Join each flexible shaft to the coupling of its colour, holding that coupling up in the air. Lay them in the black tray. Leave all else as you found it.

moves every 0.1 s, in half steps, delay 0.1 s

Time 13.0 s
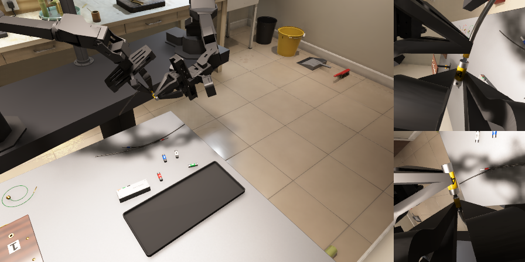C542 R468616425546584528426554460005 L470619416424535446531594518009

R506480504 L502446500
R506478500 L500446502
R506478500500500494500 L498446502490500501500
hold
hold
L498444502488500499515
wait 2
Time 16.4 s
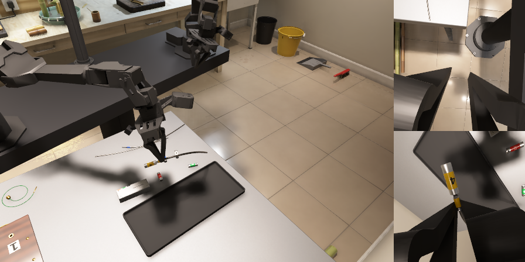C542 R482629365530591473490531594005 L500627479484598487453504588021

R491554463498514496500
R485548463
R479562459498502496500
R477574458498502498500
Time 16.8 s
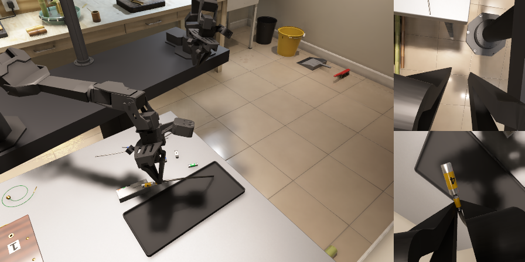C542 R480643358526592470502531595005 L501627480486598487452504587021

R479568461
R488556471
R495544482
R499534492
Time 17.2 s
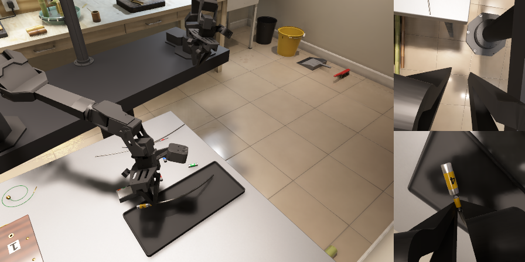C542 R476657352525592469502531595005 L501627480486598487452504587021

R502520496
R504510496
hold
hold
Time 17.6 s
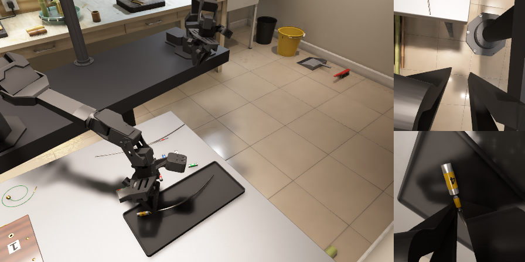C542 R475663352525592469502531595005 L501627480486598487452504587021

hold
R504488496500502496500
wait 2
R504486496500502498510
R504486496498502498507
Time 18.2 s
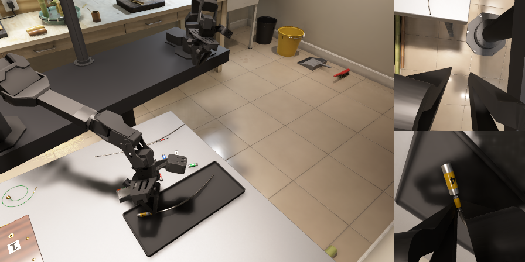C542 R475664352525592470503531595005 L501627480486598487452504587021

R504486496
hold
R508476495498500494500
R514444497497498490500
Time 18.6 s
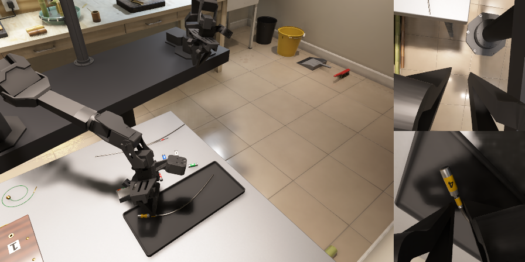C542 R475665352524592469503531595012 L501627480486598487452504587021

R518410499495498488500
R516378503495498486500
R515352509497502484500
R514350533507518481500
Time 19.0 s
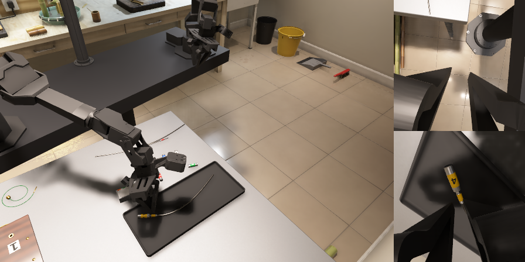C542 R475660352524592470503531595012 L501627480486598487452504587021

R514368561519536481510
R516408587531554482500
R518444607537562485500
R520458613539566487500
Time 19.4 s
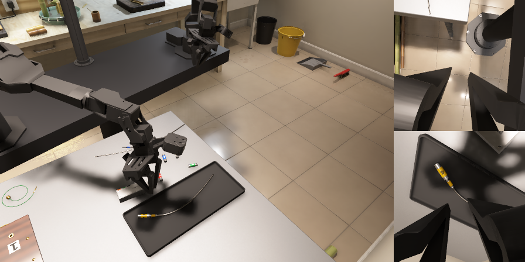C542 R475649361522594476526518595022 L501627480486598487452504587021

R520462613537570489500
R518468609538572493500
R514480611538574497500
R510488614536572501500
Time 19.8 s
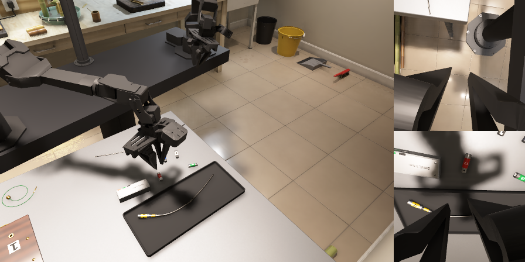C542 R477647380518598489564497577022 L501627480486598487452504587021

R508492616534572504500
R504506608531564508500
R499520594527556510500
R500532560519536507500
